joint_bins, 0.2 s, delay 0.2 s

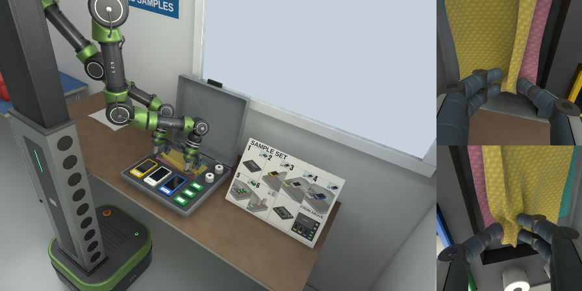R joints 41 -7 85 -19 -101 -40, 293 -429 46, 17 0 -98, 98 0 17, 19, tips 0 -19 146, 12 18 147, -12 17 147. L joints -62 31 33 27 -80 53, 294 -237 46, 17 0 -98, -98 0 -17, 19, tips 0 19 146, 12 -17 146, -12 -17 147. Torso joints 823. Base. Camera -579 -1056 982, 70 40 -59, 55 -83 9

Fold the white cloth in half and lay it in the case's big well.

131 121 143 130 126 123 52 128 126 129 128 130 129 128 131 128 125 117 155 124 117 137 53 128 130 128 128 126 128 128 126 128 128 128 128 128
